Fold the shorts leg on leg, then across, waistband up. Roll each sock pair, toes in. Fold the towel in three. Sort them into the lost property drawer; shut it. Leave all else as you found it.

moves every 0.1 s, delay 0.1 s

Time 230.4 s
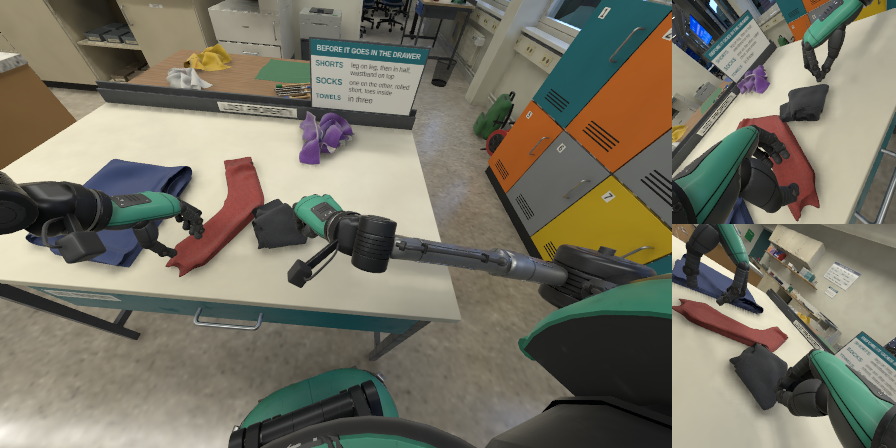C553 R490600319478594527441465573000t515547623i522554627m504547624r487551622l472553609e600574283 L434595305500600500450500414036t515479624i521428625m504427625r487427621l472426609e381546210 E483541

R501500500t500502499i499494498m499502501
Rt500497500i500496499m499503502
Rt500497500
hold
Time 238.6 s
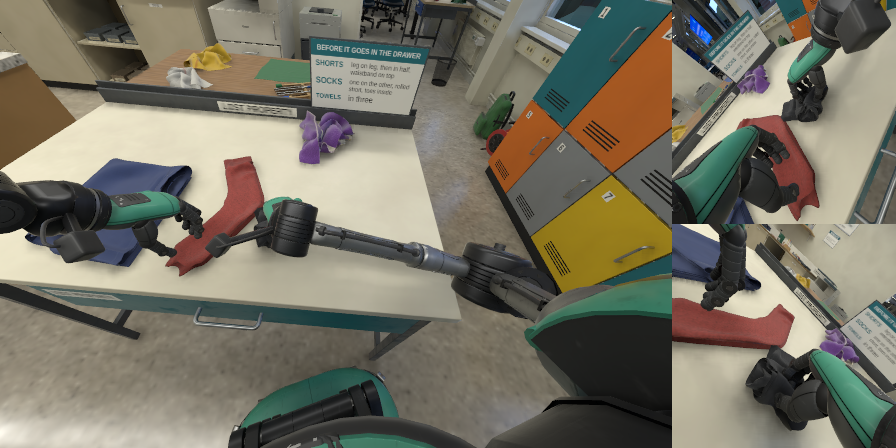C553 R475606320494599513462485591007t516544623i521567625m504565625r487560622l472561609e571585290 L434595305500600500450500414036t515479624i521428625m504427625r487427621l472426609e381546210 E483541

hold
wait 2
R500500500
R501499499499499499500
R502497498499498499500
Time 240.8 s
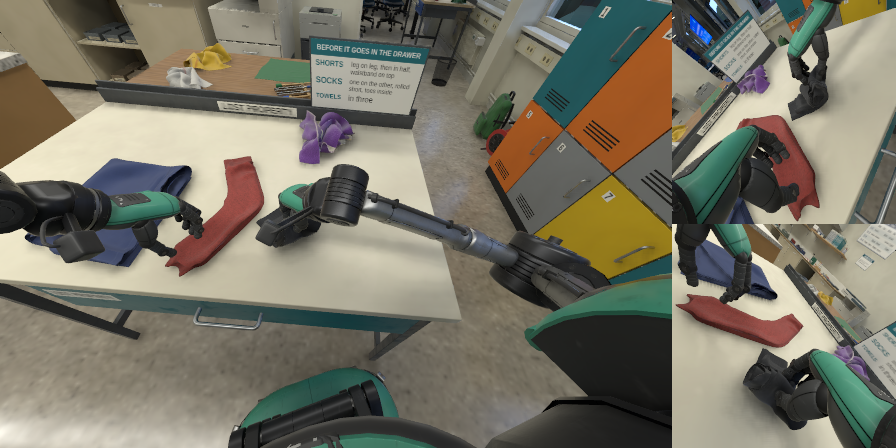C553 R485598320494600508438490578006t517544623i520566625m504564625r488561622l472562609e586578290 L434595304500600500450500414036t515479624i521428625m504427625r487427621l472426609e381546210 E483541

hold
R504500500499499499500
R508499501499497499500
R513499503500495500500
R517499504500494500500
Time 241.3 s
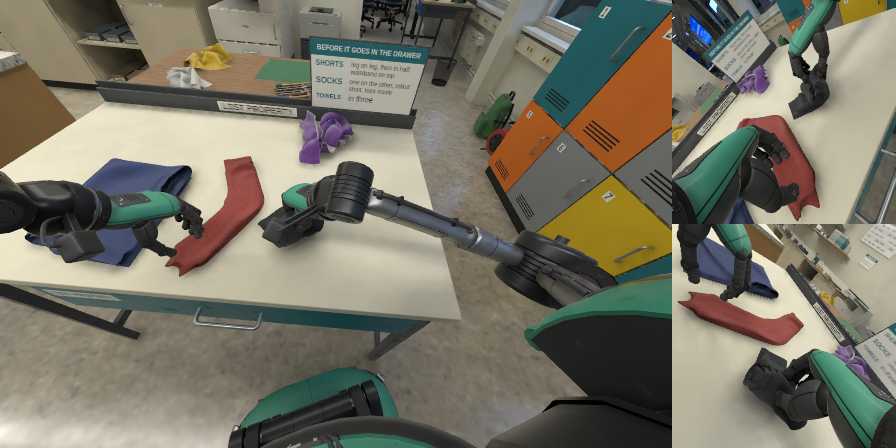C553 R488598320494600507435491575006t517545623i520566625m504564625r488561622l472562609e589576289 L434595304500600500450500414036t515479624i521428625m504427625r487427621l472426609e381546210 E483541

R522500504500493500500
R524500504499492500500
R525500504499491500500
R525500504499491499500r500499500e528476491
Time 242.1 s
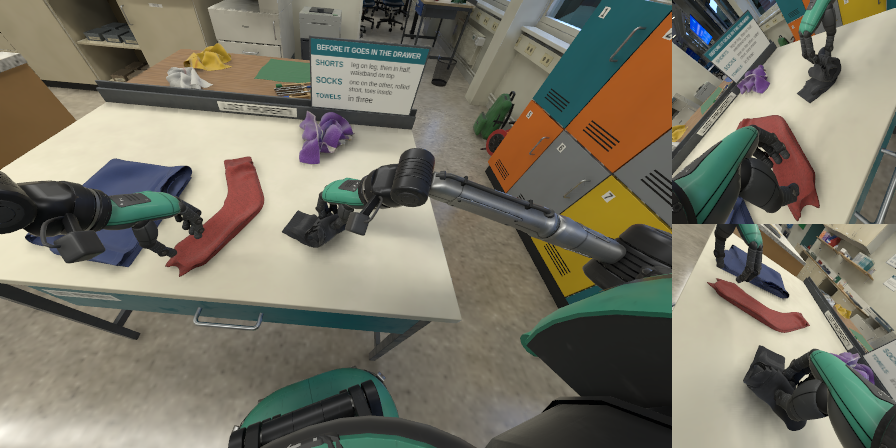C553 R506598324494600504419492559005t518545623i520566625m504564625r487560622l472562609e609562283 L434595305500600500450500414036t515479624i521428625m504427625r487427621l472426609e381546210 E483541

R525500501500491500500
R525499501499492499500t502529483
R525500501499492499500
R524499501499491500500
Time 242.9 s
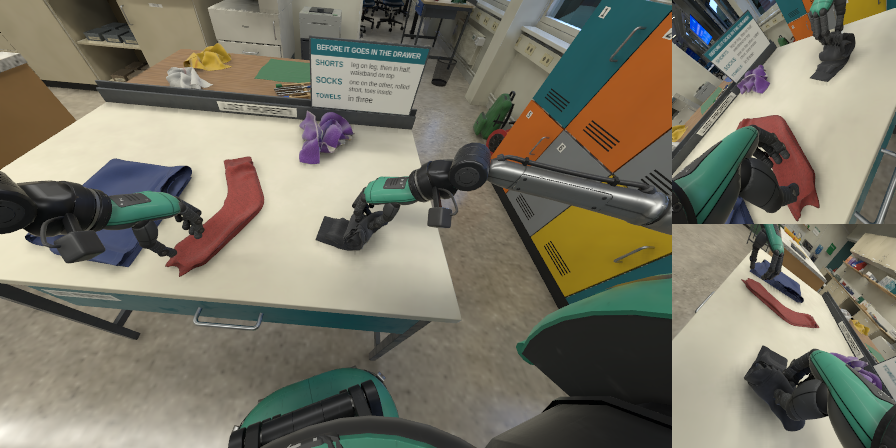C553 R528598324494600502407493536005t519545622i520566625m504564625r488560622l472562609e624538271 L434595304500600500450500414036t515479624i521428625m504427625r487427621l472426609e381546210 E483541

R525499498500494501500
R525499497500494501500
R524500496500494501500
R524500496500494501500
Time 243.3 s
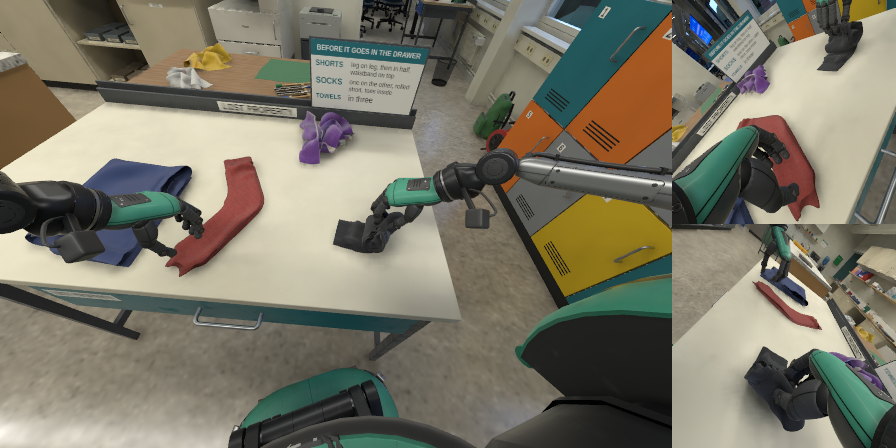C553 R538598324492600502405491528004t519546622i520566625m504563625r488560622l472562609e626526265 L434595305500600500450500414036t515479624i521428625m504427625r487427621l472426609e381546210 E483541

R525500496500494501500
R525500496500494502500
R525500495500494502500
R525500494500494501500
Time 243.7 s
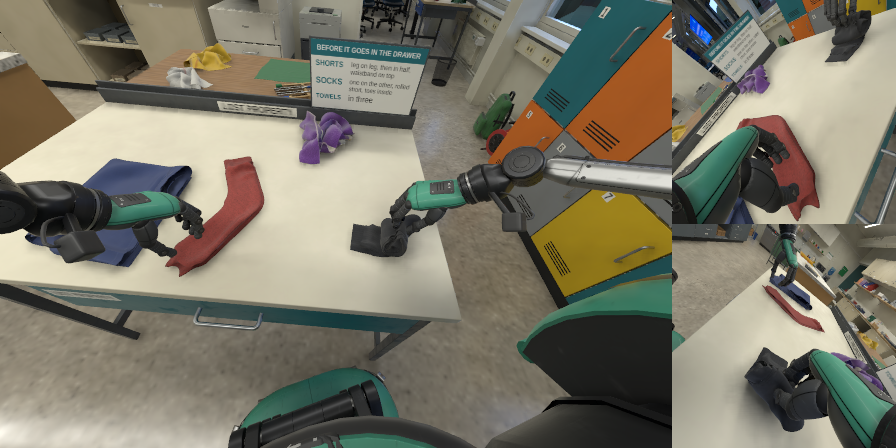C553 R549598322489599502403489520004t520546622i520567625m504563625r488560622l472562609e627520260 L434595305500600500450500414036t515479624i521428625m504427625r487427621l472426609e381546210 E483541

R524500493500494501500
R524500492500494501500
R522500493500495501500l500499500
R519500494500496501500
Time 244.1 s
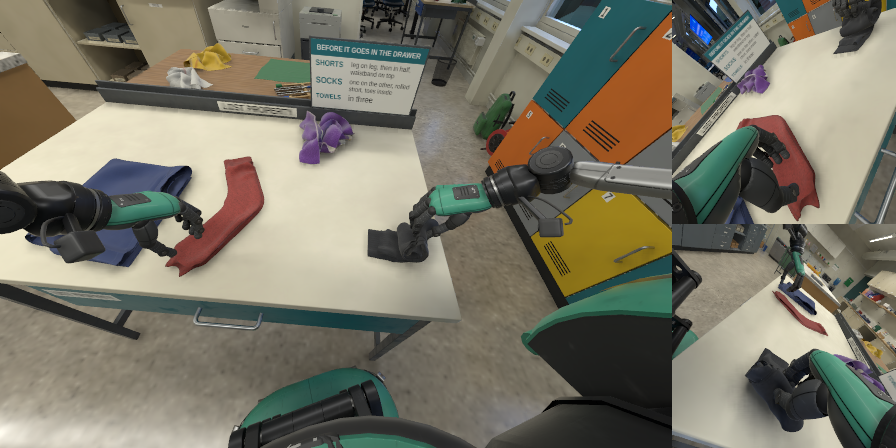C553 R557598320487599501402487513004t520546622i520567625m504563625r488560622l472562609e627517256 L434595304500600500450500414036t515479624i521428625m504427625r487427621l472426609e381546210 E483541

R515500495500496500500
R510500496
R505500498
hold
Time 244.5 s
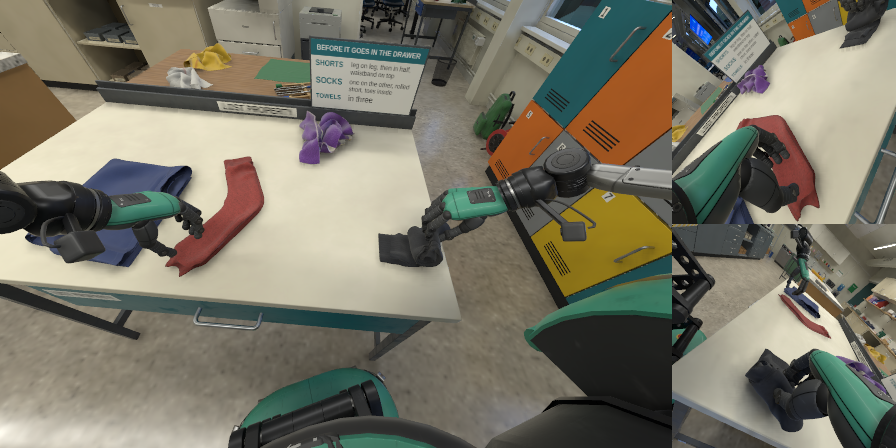C553 R563598318487599501401487509004t520546622i520567625m504563625r488560622l472561609e627515253 L434595305500600500450500414036t515479624i521428625m504427625r487427621l472426609e381546210 E483541

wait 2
R500499500500499499500
R499498500499499497500
R497497500499499494500
R495497499499499492500
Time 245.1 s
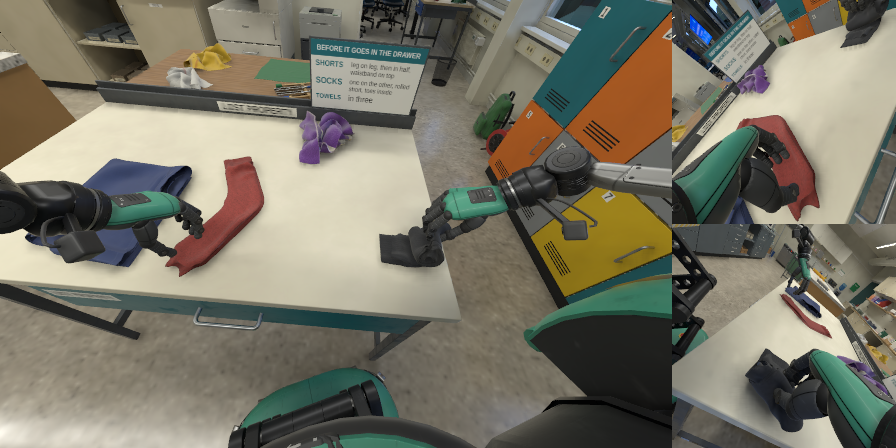C553 R563598318490599500401490508004t520546622i520567625m504563625r488560622l472561609e627515254 L434595305500600500450500414036t515479624i521428625m504427625r487427621l472426609e381546210 E483541

R493496499500498490500
R493496499499498489500
R492496499499498489500
R492497499499498489500
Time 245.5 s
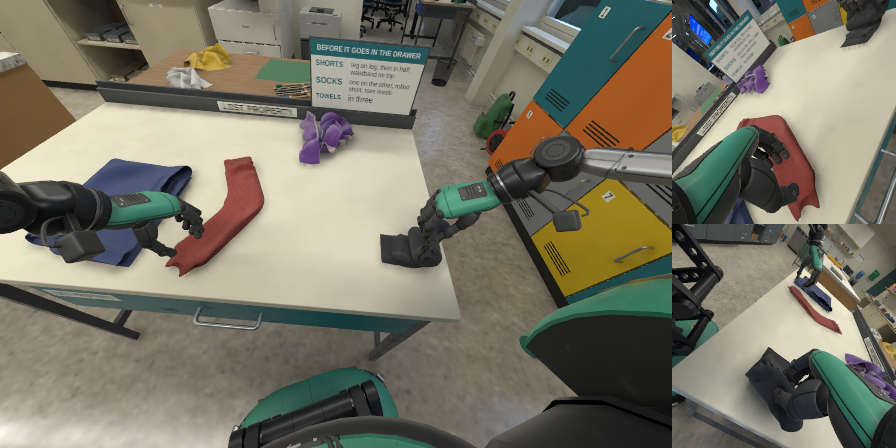C553 R561597318504600499400504506004t520546622i520567625m504563625r488560622l472561609e626514257 L434595305500600500450500414036t515479624i521428625m504427625r487427621l472426609e381546210 E483541

R492497499499498488500
R491498500499499488500
R491499500499499489500
R491499499499498489500
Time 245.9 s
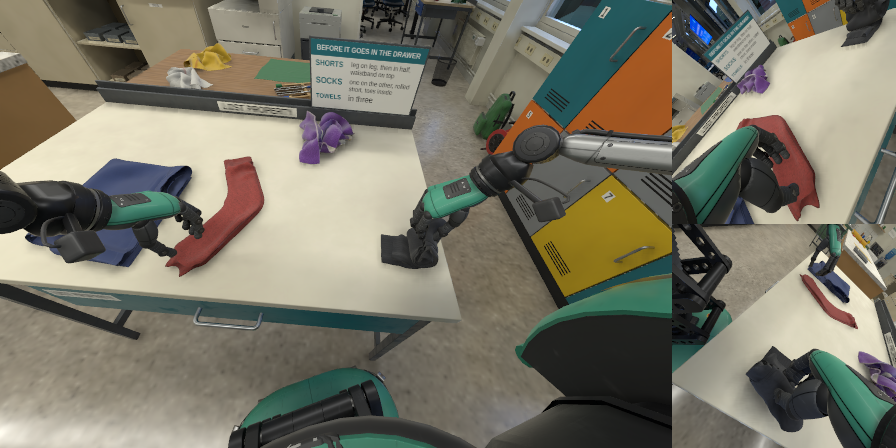C553 R558596318520598499402521504004t520546622i520567625m504563624r488560622l472561609e626519263 L434595305500600500450500414036t515479624i521428625m504427625r487427621l472426609e381546210 E483541

R491500499499498488500
R490500499500498488500
R490501499500498488500
R490501499500498488500
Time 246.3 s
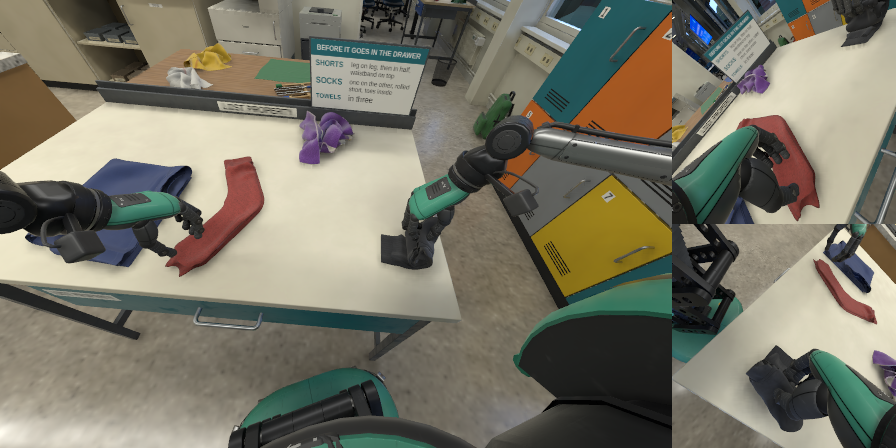C553 R555596317536593499407536501004t520546622i520567625m504563624r488560622l472561609e624535270 L434595305500600500450500414036t515479624i521428625m504427625r487427621l472426609e381546210 E483541

R489501500500499489500
R489502500500499489500
R489502499499498488500
R488502499499498487500
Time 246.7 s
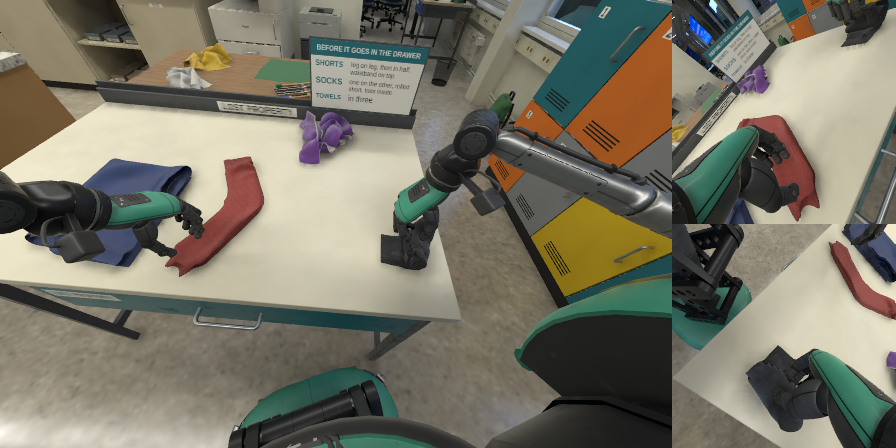C553 R551596317550586500414550500004t520546622i520566625m504563624r488560622l472561609e617553278 L434595304500600500450500414036t515479624i521428625m504427625r487427621l472426609e381546210 E483541

R488502499500498488500
R488503499500498488500e477517520
R489503499500499488500e479509520
R489504499500500488500e479504521
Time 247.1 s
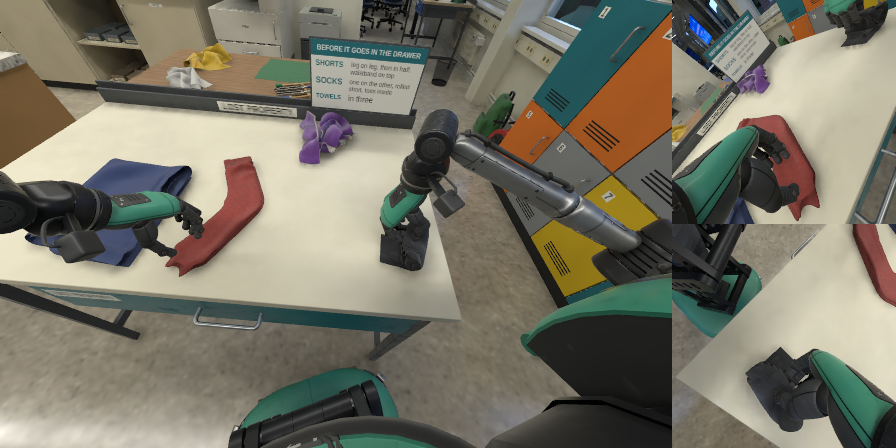C553 R547597317565576501424565498004t520546622i520566625m504563624r488560622l472561609e607561286 L434595305500600500450500414036t515479624i521428625m504427625r487427621l472426609e381546210 E483541

R489505499500500489500e480502519 L500500500
R488506499500499489500e479500519
R489506500500500488500e479497519
R489507500500500488500m500492497e480492520
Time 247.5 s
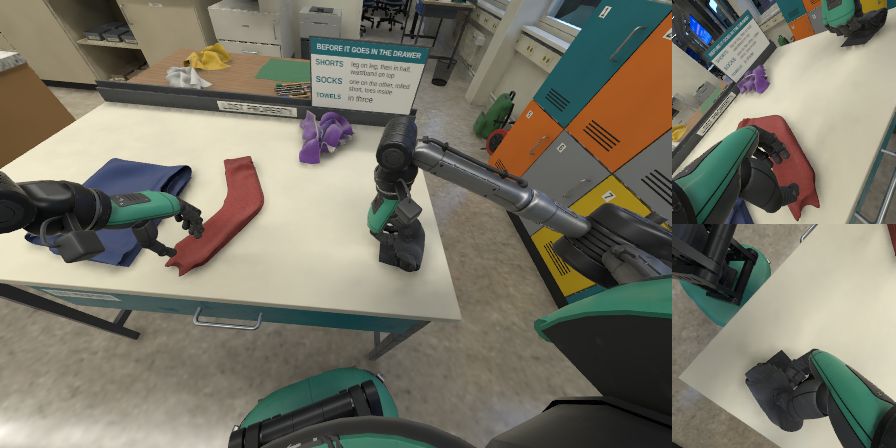C553 R543599316576564502436576498003t520546622i520566625m504563624r488560622l472561609e598561294 L434595305500600500450500414036t515479624i521428625m504427625r487427621l472426609e381546210 E483541

R490507499499500490500e482489518
R491507499500500492500e484487516
R494505500500500494500e488490511
R496503500500500495500e491494508
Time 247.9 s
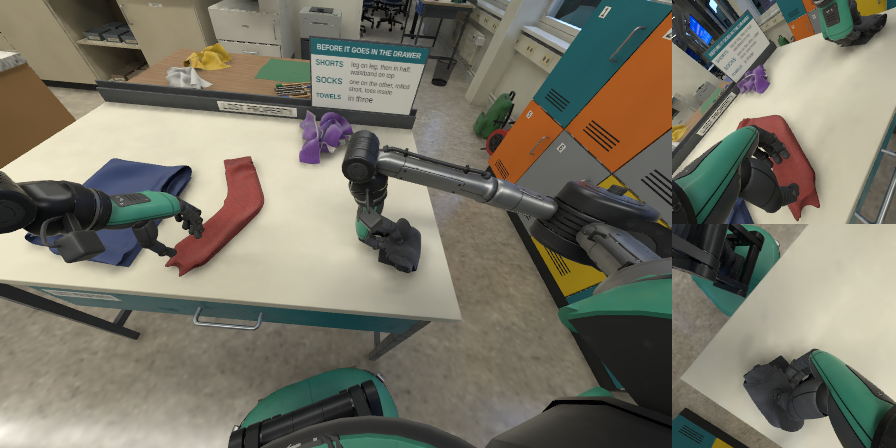C553 R539601316585553502447585499003t520546622i520566625m504562624r488560622l472561609e591557300 L434595305500600500450500414036t515479624i521428625m504427625r487427621l472426609e381546210 E483541

R498501500
hold
hold
hold
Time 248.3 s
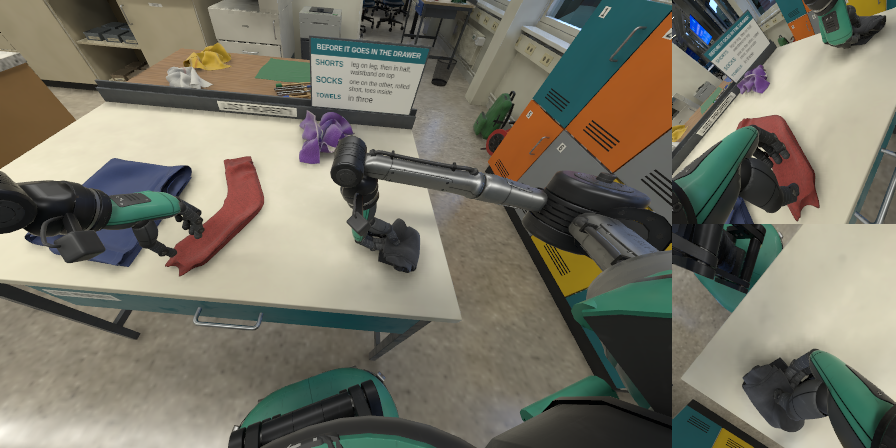C553 R539601316587550502450587499003t520546622i520566625m504562624r488560622l472561609e590556301 L434595304500600500450500414036t515479624i521428625m504427625r487427621l472426609e381546210 E483541

hold
hold
R499500499
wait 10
Rt499523487i500481494m501494498r500501500l500501500
Rt497505496i501490497m500499499r500504500l500505500
Rt495486501i501499499m500504500r500508500l500508500
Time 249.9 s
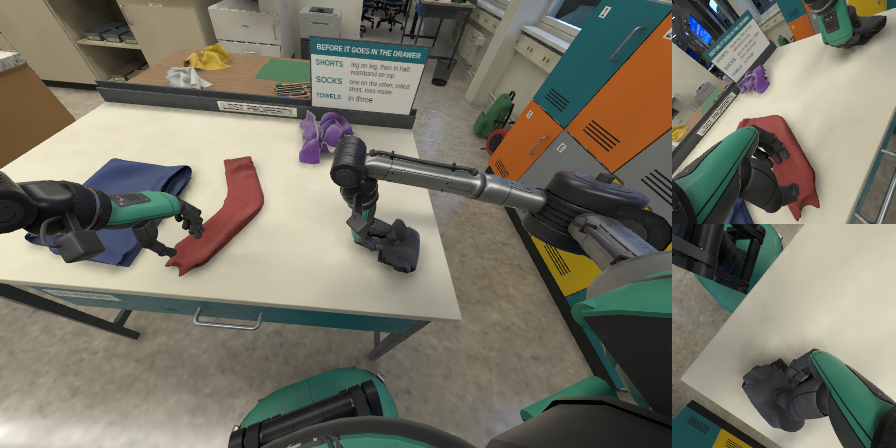C553 R538602316586550502450586499003t520546622i520566625m504562624r488560622l472562609e590556301 L434595305500600500450500414036t515479624i521428625m504427625r487427621l472426609e381546210 E483541

Rt495481502i501502500m500506501r500507500l501508500
Rt496481502i501504500m500506501
Rt498487501m500503501r500502500l500502500
Rt500497500i500501500
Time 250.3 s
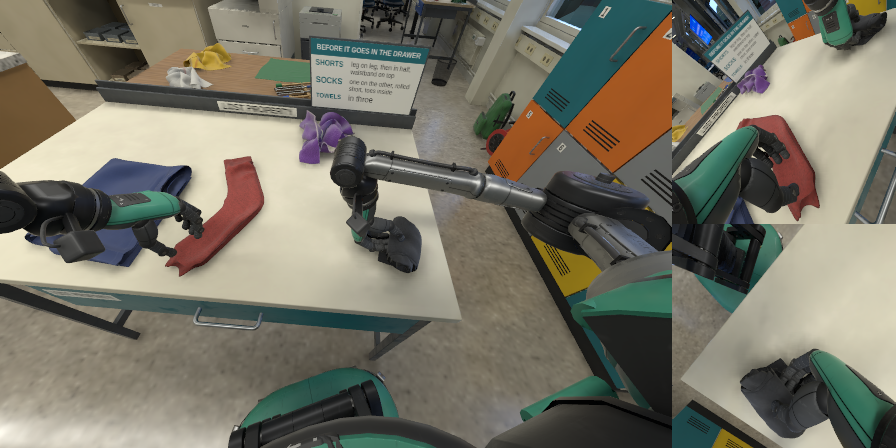C553 R538602316587550502450587499028t515525624i521568625m504569625r487568622l473571609e590556301 L434595305500600500450500414036t515479624i521428625m504427625r487427621l472426609e381546210 E483541

Rm500499500
Rt501504500i500501500r500498500l500498500
Rt501508499i500498500m500498499r500495500l500495500
Rt501512498i500495499m500497499
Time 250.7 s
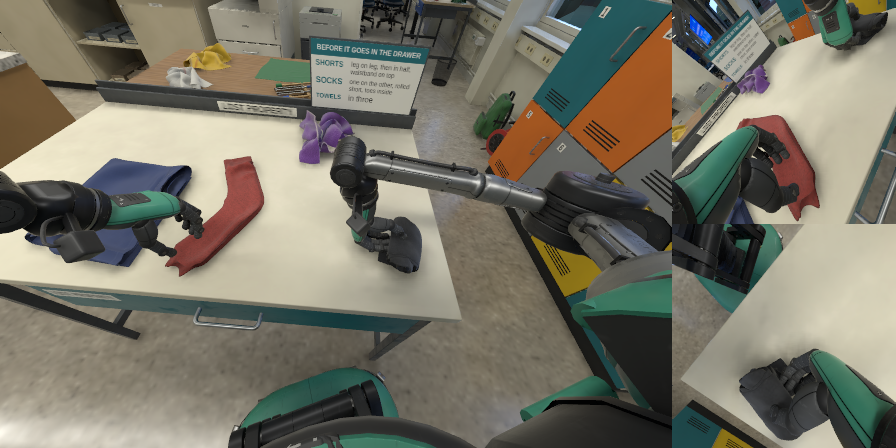C553 R538602316587550502450587499028t515526624i521569625m504568625r487568622l472570609e590556301 L434595305500600500450500414036t515479624i521428625m504427625r487427621l472426609e381546210 E483541

Rt501511497m500497499
Rt500505499m500498500r500498500l500498500
Rt500499500i500499500r500498500l500498500
Rt499497501i500500501
Rt500497501r500498500l500498500
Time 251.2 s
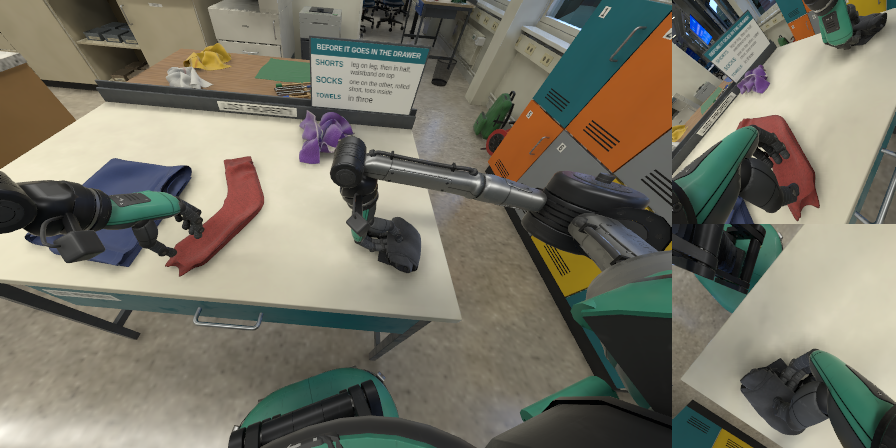C553 R538602316587550502450587499016t516534623i521565625m504565625r488562622l472564609e590556301 L434595305500600500450500414036t515479624i521428625m504427625r487427621l472426609e381546210 E483541

Rt500497501i500501500
hold
Rr500499500
Rt500499501
R497500500
R494499500500500501500t500499500e497495503
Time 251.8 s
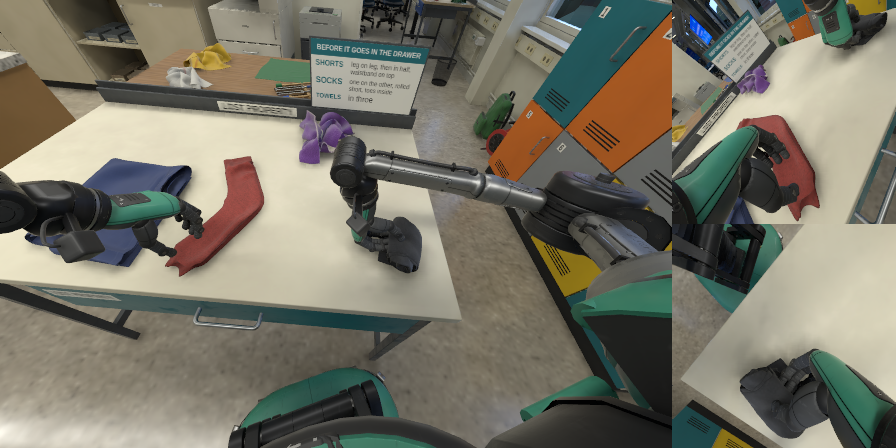C553 R538602316586550502450587499020t515530624i521566625m504565625r488560622l472563609e589556301 L434595305500600500450500414036t515479624i521428625m504427625r487427621l472426609e381546210 E483541

R490499500500500502500m500500501e495491506
R487499500500500503500l500499500e493489507
R484499501500501505500e493490507
R482497501501501507500t500497501i500501501m500502500r500505500l500505500e494488506
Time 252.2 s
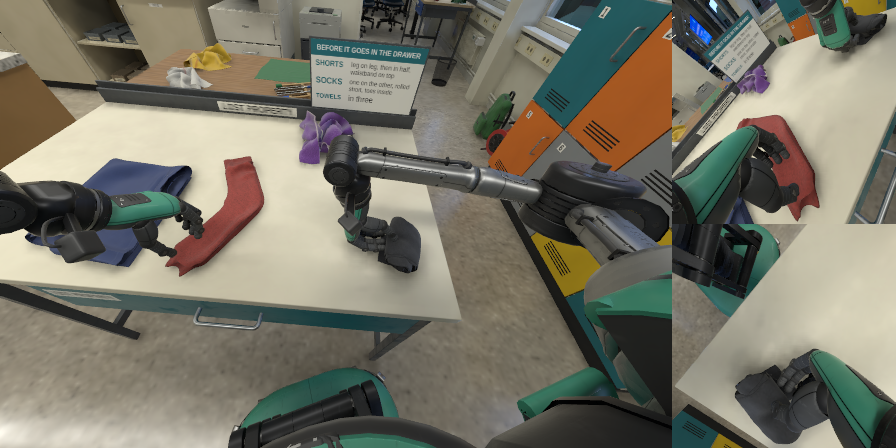C553 R533602316584554501446584499021t515530624i521566625m504565626r488560622l472562609e587552304 L434595305500600500450500414036t515479624i521428625m504427625r487427621l472426609e381546210 E483541

R483494501501501510500t500496501i500502501m500503500r500508500l501508500e500487504
R485490502501502513500t500496500r500507500l501507500e507488500
R486488502500502516500i500501500
R486487502500502516500
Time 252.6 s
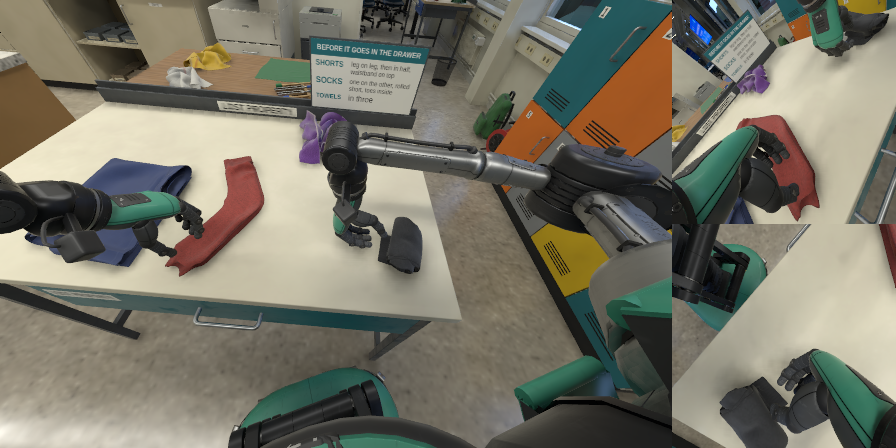C553 R526599316576565500435576500027t515526624i521568626m504568626r487568622l473570609e587549305 L434595304500600500450500414036t515479624i521428625m504427625r487427621l472426609e381546210 E483541

R486489503501502515500
R486492503501503514500
R485495504501503514500
R485495505501502513500
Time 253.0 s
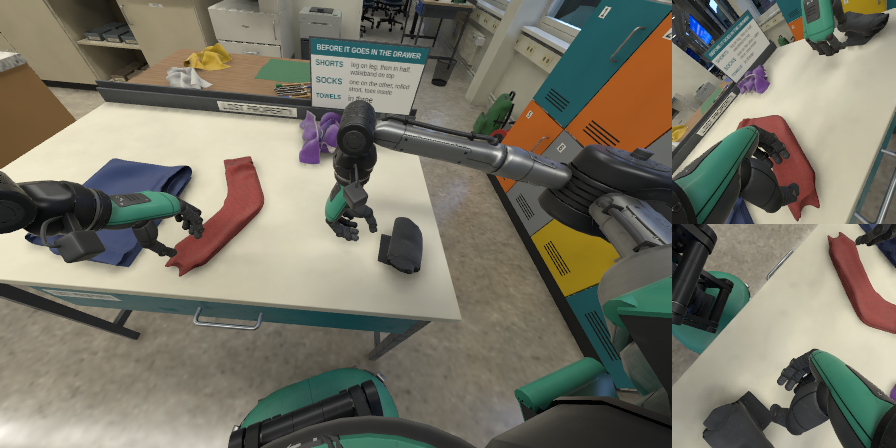C553 R519596318558581498419558503028t515525624i521568626m504568626r487569622l473570609e592548302 L434595305500600500450500414036t515479624i521428625m504427625r487427621l472426609e381546210 E483541

R485495506502502512500
R485496506502503512500
R484496507501503513500
R484496508501502513500
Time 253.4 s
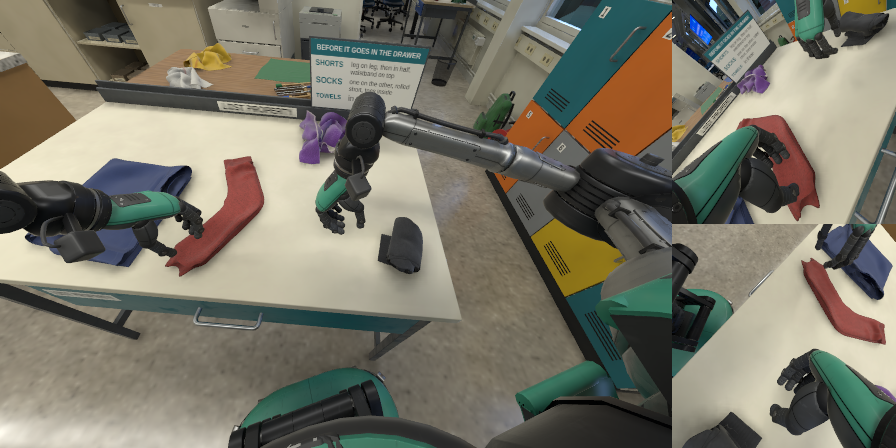C553 R512594320545589498411545507028t515525624i521568626m504568626r487569622l473570609e593548302 L434595305500600500450500414036t515479624i521428625m504427625r487427621l472426609e381546210 E483541

R484496509502502512500
R484497509502503512500
R484498510502503513500
R484498511501502513500
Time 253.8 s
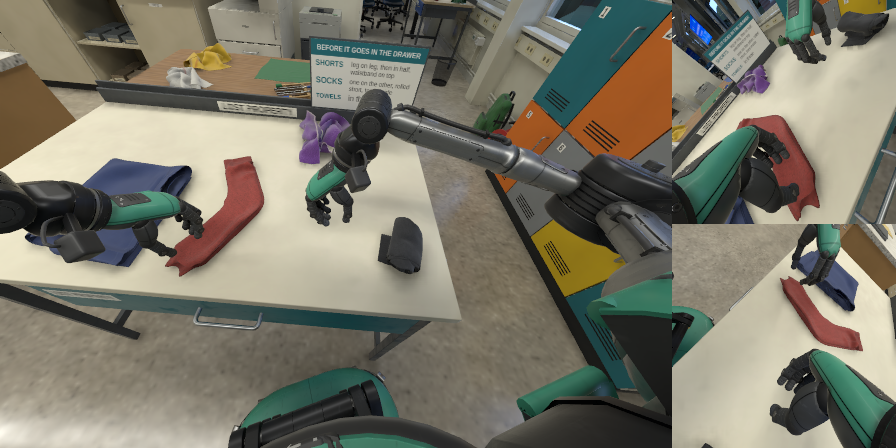C553 R504593324526597498404526511028t515525624i521568626m504568626r487569622l473570609e595550300 L434595305500600500450500414036t515479624i521428625m504427625r487427621l472426609e381546210 E483541

R484498512501502512500
R483498512502502512500
R484499512502502512500
R486499511501502511500
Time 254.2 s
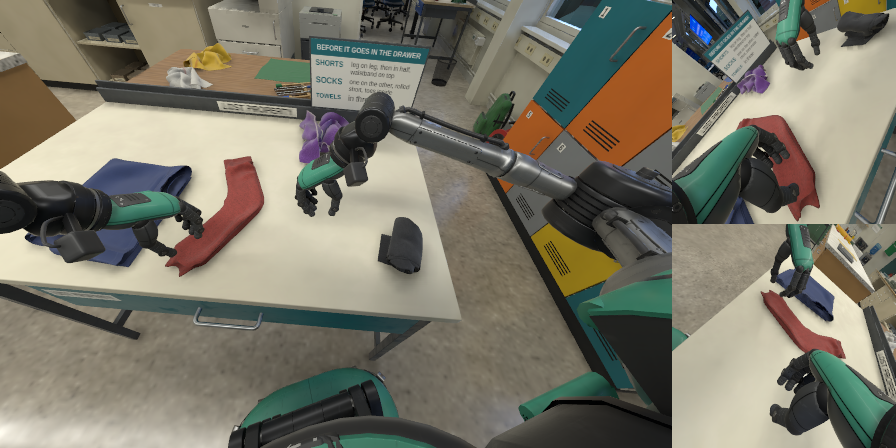C553 R496593329509600499401509514028t515525624i521568626m504568626r487569622l473570609e594552300 L434595305500600500450500414036t515479624i521428625m504427625r487427621l472426609e381546210 E483541

R489499509501502508500
R492500506501502506500
R495500503
hold
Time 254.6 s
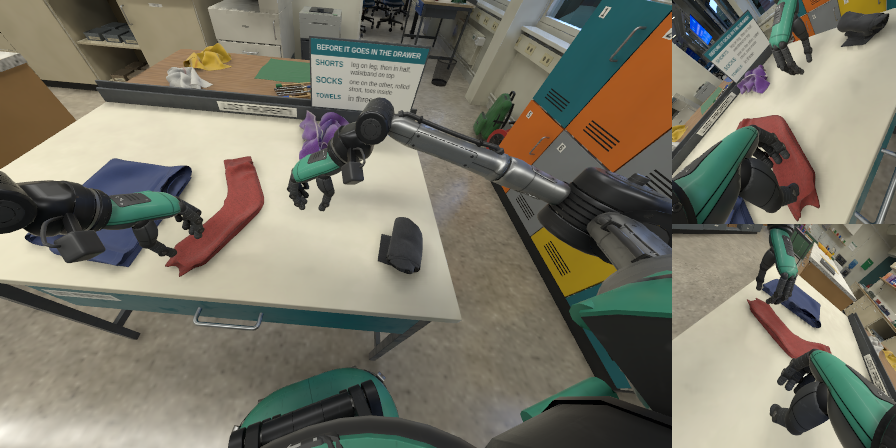C553 R492592332500600500401500516028t515525624i521568626m504568626r487569622l473570609e594554299 L434595305500600500450500414036t515479624i521428625m504427625r487427621l472426609e381546210 E483541

hold
hold
L500502500
L500504500
L500507501500499500500
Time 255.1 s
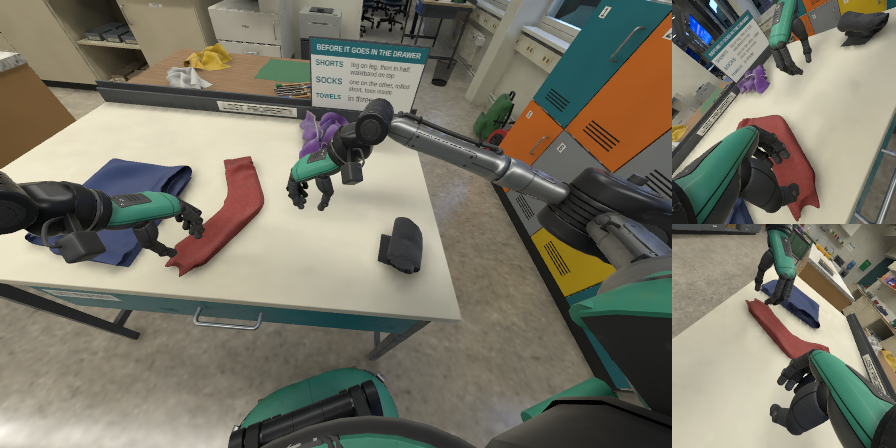C553 R492592332500600500401500516028t515525624i521568626m504568626r487569622l473570609e594554299 L434595305500600500450500414036t515479624i521428625m504427625r487427621l472426609e381546210 E483541

L499509501
L499511502500499500500
L499513502
L499514502500499500500
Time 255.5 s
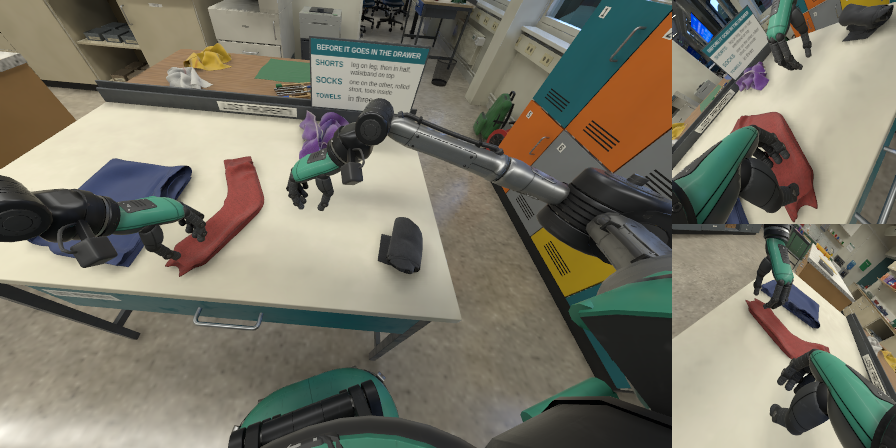C553 R492592331500600500401500516028t515525624i521568626m504568626r487569622l473570609e594554299 L433600305500600500451500413036t515479624i521428625m504427625r487427621l472426609e381548211 E483541

L499514501
L499512502501499500500
L499510502
L499508501500499500500
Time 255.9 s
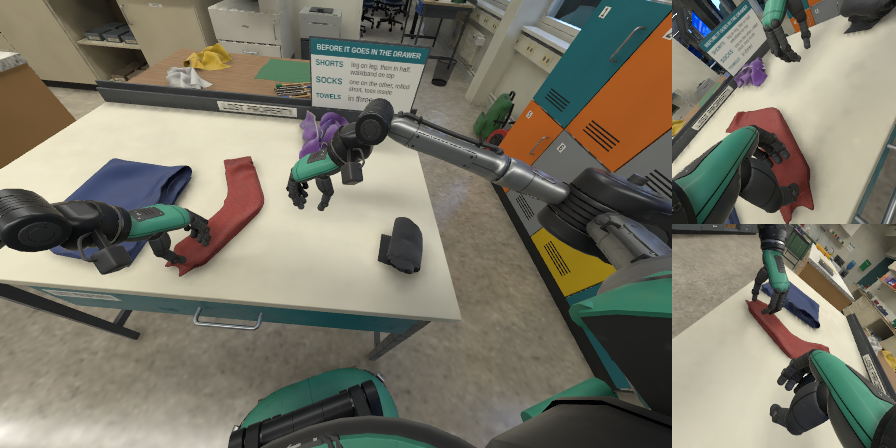C553 R492592331500600500401500516028t515525624i521568626m504568626r487569622l473570609e594554299 L433605306500600500452500412036t515479624i521428625m504427625r487427621l472426609e381550211 E483541

L500505500
L500502500
hold
L500500500
hold
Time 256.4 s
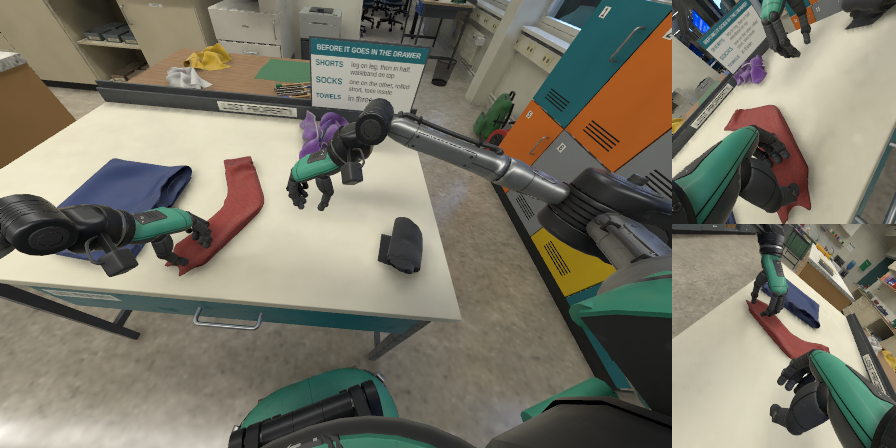C553 R492592331500600500401500516028t515525624i521568626m504568626r487569622l473570609e594554299 L433607306500600500453500412036t515479624i521428625m504427625r487427621l472426609e382550211 E483541

hold
L500501500
L500502500
L500503500
L500503500
L500503499
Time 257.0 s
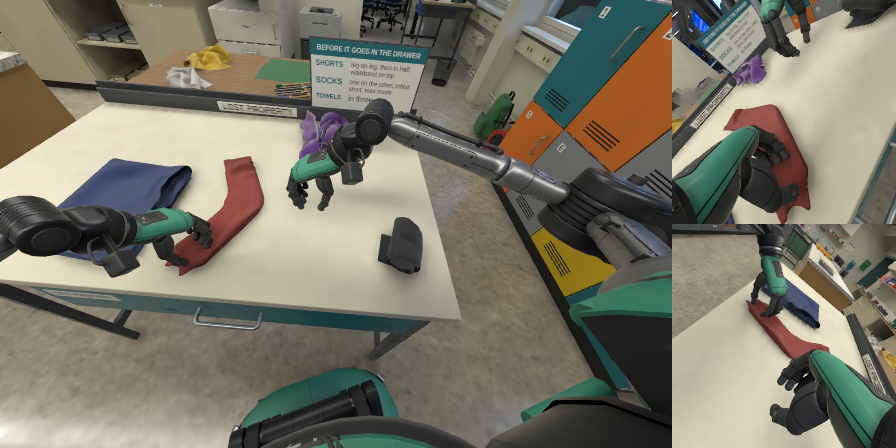C553 R492592331500600500401500516028t515525624i521568626m504568626r487569622l473570609e594554299 L433608307500600500453500412036t515479624i521428625m504427625r487427621l472426609e382551212 E483541

L500504499
hold
hold
hold
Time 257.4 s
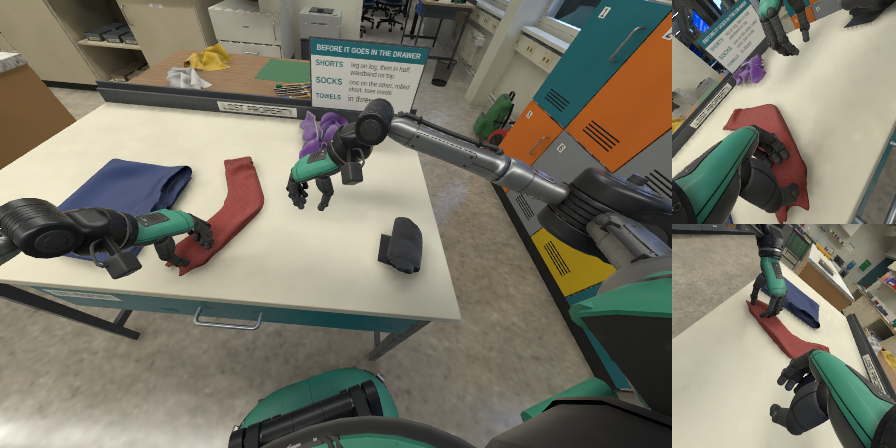C553 R492592332500600500401500516028t515525624i521568626m504568626r487569622l473570609e594554300 L433608307500600500453500412036t515479624i521428625m504427625r487427621l472426609e382551212 E483541

hold
L500503500t500495500i500503500m500504500r500504500l500504500
L501503501i500504500l500505500
L501503502t500495500i500504500m500504500r500504500l500505500
L501503502t501495500i500504500m500504500r500504500l500505500
L501503502i500504500m500504500r500504500l500505500
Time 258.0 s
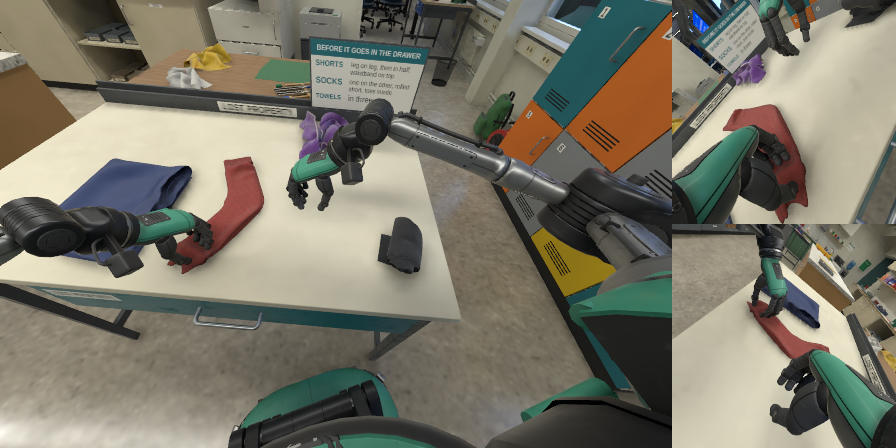C553 R492592332500600500401500516028t515525624i521568626m504568626r487569622l473570609e594554300 L433608307500600500453500412028t514475624i521432625m504432625r487432621l472431609e382551213 E483541

L501503502t500495500i500504500m500504500r500504500l500505500
L501503502t500495500i500504500m500504500r500504500l500506500
L501503502t500495500i500504500m500504500r500504500l500506500
L501503502t501495500i500504500m500504500r500504500l500506500
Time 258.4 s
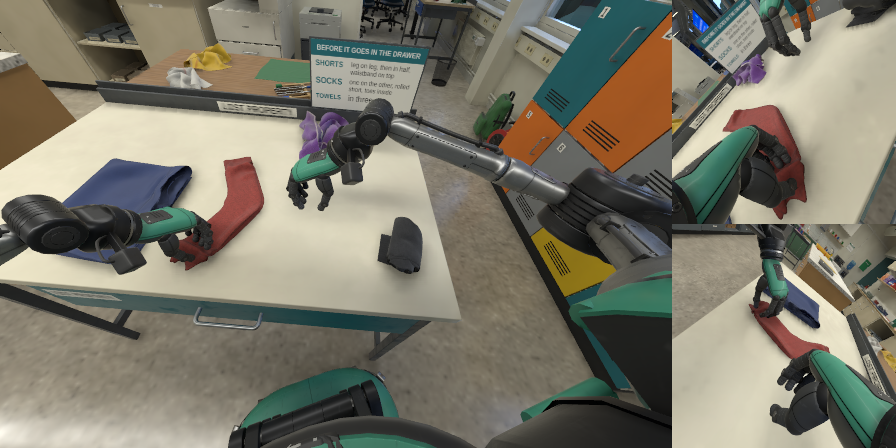C553 R492592332500600500401500516028t515525624i521568626m504568626r487569622l473570609e594554300 L433608308500600500453500412020t514471624i521436625m504436625r487437621l472437609e382552213 E483541

L502503502t501495500i500504500m500504500r500504500l500506500
L502503502t501495500i500505500m500504500r500504500l500506500
L501503502t500494500i500505500m500504500r500504500l501506500
L501503502t500494500i500505500m500504500r500505500l501506500
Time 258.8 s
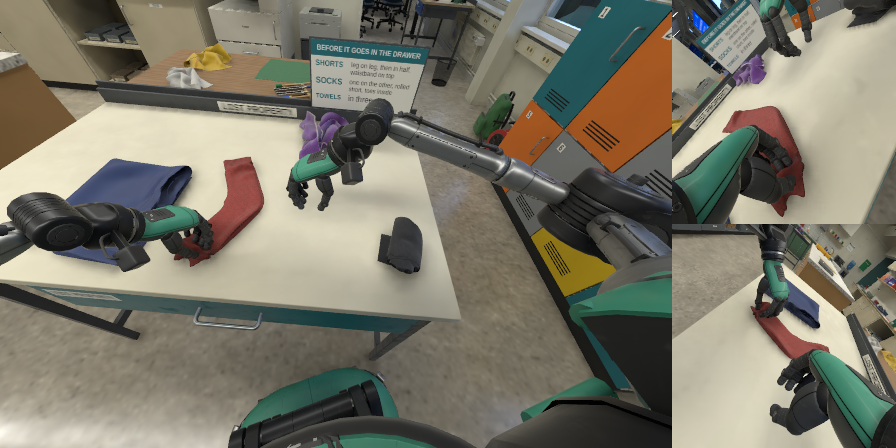C553 R492592332500600500401500516028t515525624i521568626m504568626r487569622l473570609e594554300 L434608309500600500453500412009t515466625i521442625m504441625r487442621l472446610e382552215 E483541

L501503502t501493500i500506500m500504501r500505500
L501504502t501493499i500506499m500505500r500505500
L501504501t501497499i500507499m500505500r500505500
L500503500i500507499m500506500r500505500
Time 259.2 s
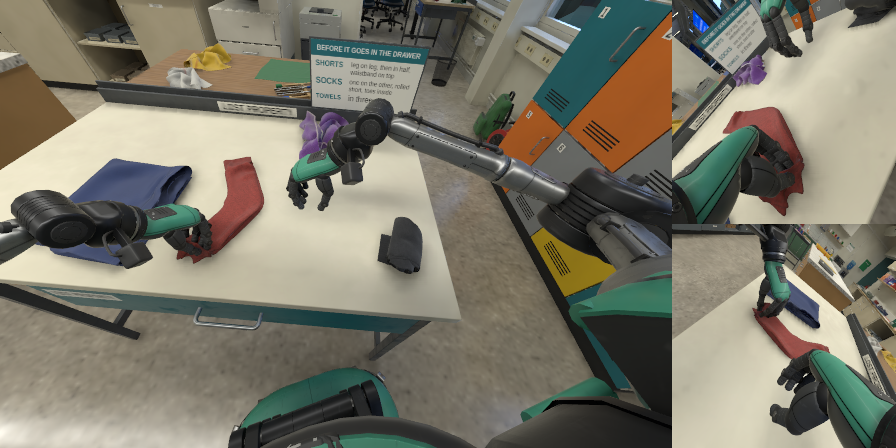C553 R492592332500600500401500516028t515525624i521568626m504568626r487569622l473570609e594554300 L434608310500600500453500412002t514463626i521445626m504446626r487448621l473451610e383553216 E483541

Li500507498m500506500
Lt502491498i499505498m500502499
Lt503475491i498511495m500505496
Lt505462483i498517492m501508494
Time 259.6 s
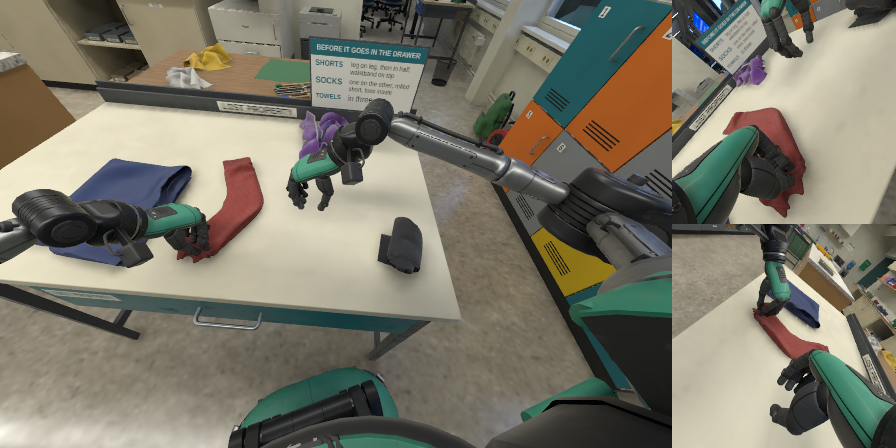C553 R492592332500600500401500516028t515525624i521568626m504568626r487569622l473570609e594554300 L435608310500600500453500412000t513464625i521450625m504450625r487453621l473451610e382553215 E483541

Lt507457477i498521489m501510494
Lt507458478
Li498523489
hold
hold
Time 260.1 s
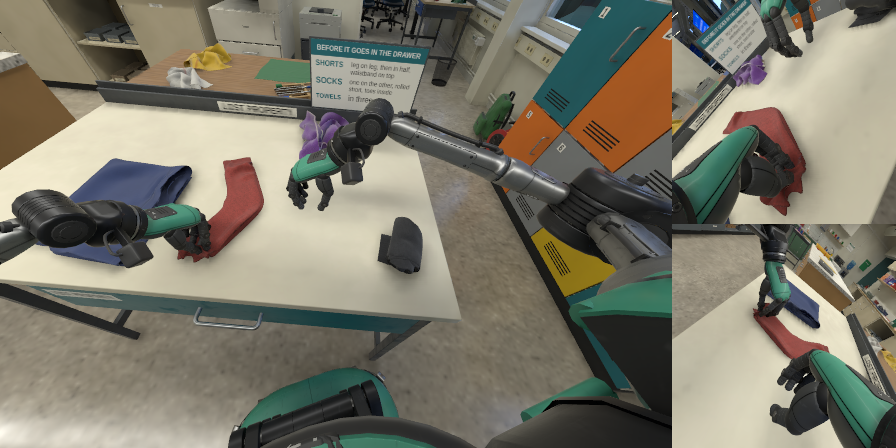C553 R492592332500600500401500516028t515525624i521568626m504568626r487569622l473570609e594554300 L434608310500600500453500412000t514461625i521448626m505448626r487453621l473451610e383553215 E483541

Lm500512494
hold
L500500500
L500499500499500501500
L500499500497500501500
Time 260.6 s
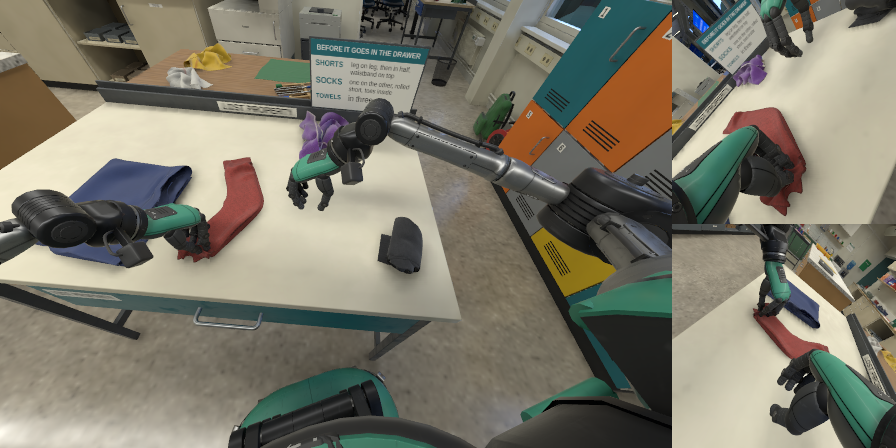C553 R492592332500600500401500516028t515525624i521568626m504568626r487569622l473570609e594554300 L435608310500600500453500412000t514461625i521448626m503449625r487453621l473451610e383553215 E483541

L501495501495500502500
L501491502494499504500
L502487502492499505500
L502487503491500505500
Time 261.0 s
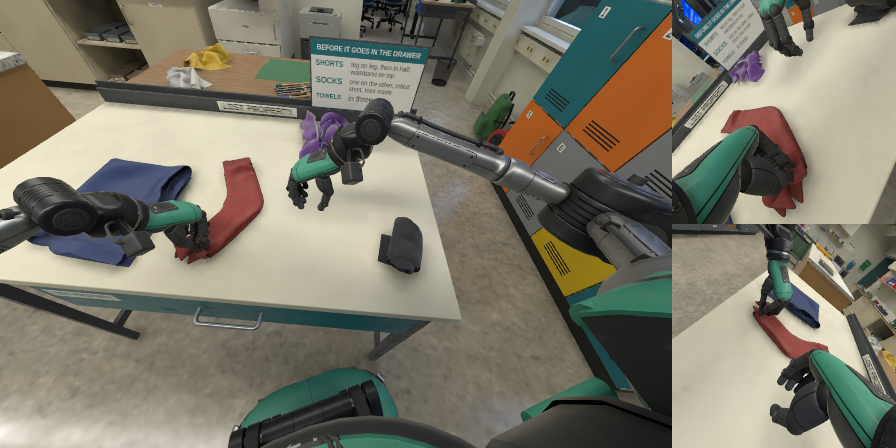C553 R492592331500600500401500516028t515525624i521568626m504568626r487569622l473570609e594554299 L435606310497600494453493412000t514460625i521448626m503449625r487453621l473451610e383553219 E483541

L503488504490500505500
L503490505490500506500
L503491506490500506500
L504493507490500506500
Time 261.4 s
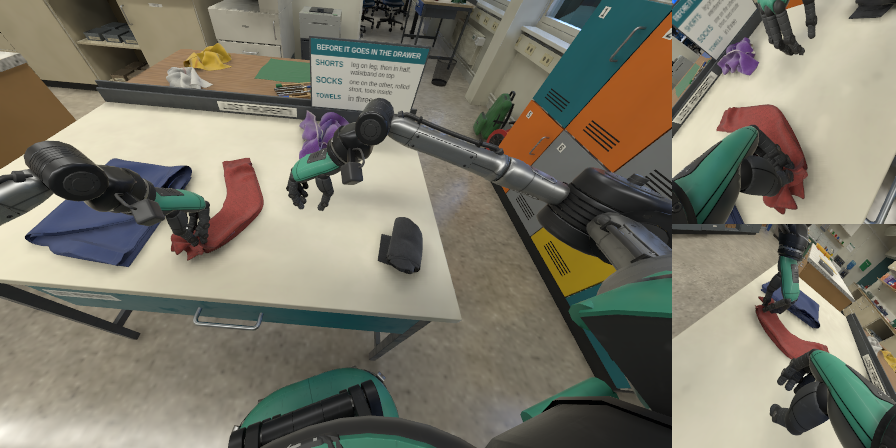C553 R492592331500600500401500516028t515525624i521568626m504568626r487569622l473570609e594554299 L435601311489597479455476414000t514460625i521448626m503449625r487453621l473451610e387552230 E483541

L505494508490500506500
L505495508490500506500
L505498509490500506500
L506500510491501506500
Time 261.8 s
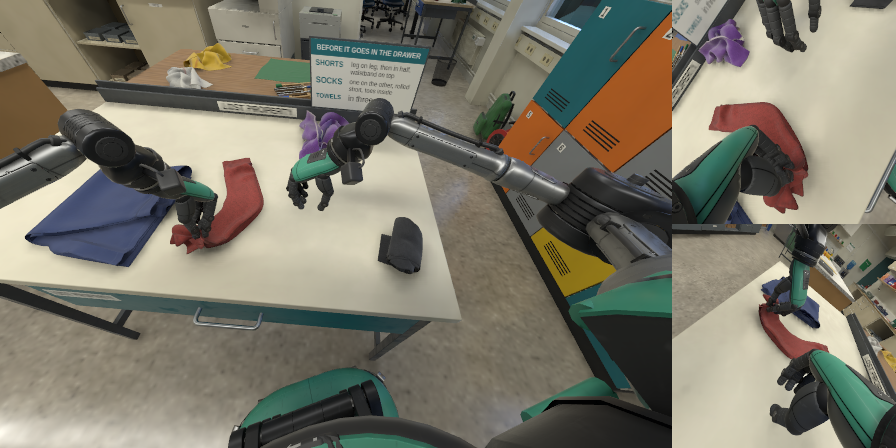C553 R492592331500600500401500516028t515525624i521568626m504568626r487569622l473570609e594554299 L437599314482592465457460419000t514460625i521448626m503449625r487453621l473451610e392551242 E483541

L507502511491501506500
L507504511490500506500
L506505511491500505500
L506506511492500504500t506461479
